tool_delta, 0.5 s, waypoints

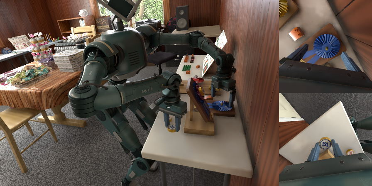R 76 468 583, 0 100 0, -75 0 66, 38. L 368 499 801, 1 100 -1, 38 -1 -93, 110. Base. Camera 560, -6 45 89, 99 13 0

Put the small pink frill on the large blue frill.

R500500500500500500462 L508349472501500520500 B500500500
